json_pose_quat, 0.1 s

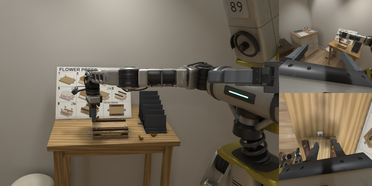R 371 -618 77, 0 0 -100, -13 -99 0, 45. L 410 203 473, 32 -93 -20, -94 -29 -20, 110. Base. Camera 787 512 576, -49 -82 -29, -86 50 5
{"right": {"position": [0.371, -0.618, 0.077], "rotation": [0.002, -0.998, 0.068, 0.000], "gripper": 0.045}, "left": {"position": [0.410, 0.203, 0.473], "rotation": [0.313, 0.583, -0.509, 0.551], "gripper": 0.110}, "base": [0.000, 0.000, 0.000]}

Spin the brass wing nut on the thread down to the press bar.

{"right": {"position": [0.345, -0.628, 0.076], "rotation": [0.001, -0.997, 0.076, -0.003], "gripper": 0.046}, "left": {"position": [0.410, 0.202, 0.473]}}
